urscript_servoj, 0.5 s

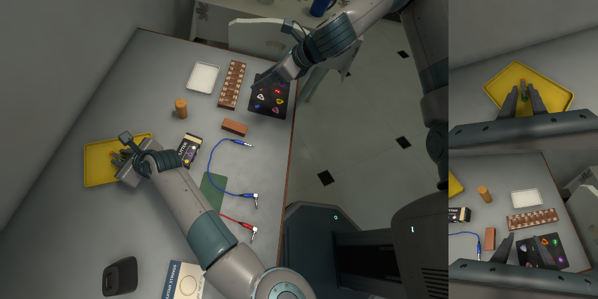R joints -24 102 30 134 72 -81 80, 496 -485 876, 43 -23 -87, -46 -89 1, 50. L joints 84 -16 -100 32 -117 40 -136, 900 -204 763, 69 -27 -67, -36 -93 0, 29. Torso joints 522. Camera 606 20 1388, -3 -43 -90, -99 -11 9
servoj([-0.4185, 1.7743, 0.5202, 2.3447, 1.2593, -1.4127, 1.3983]) # right
rq_move(155) # right
servoj([1.4710, -0.2744, -1.7533, 0.5601, -2.0427, 0.6984, -2.3701]) # left
rq_move(197) # left
set_torso([0.522])

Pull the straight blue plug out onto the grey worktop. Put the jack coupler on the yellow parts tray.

servoj([-0.4173, 1.7737, 0.5205, 2.3457, 1.2596, -1.4142, 1.3986]) # right
servoj([1.4951, -0.2624, -1.7491, 0.5938, -2.0353, 0.7271, -2.3635]) # left
rq_move(186) # left
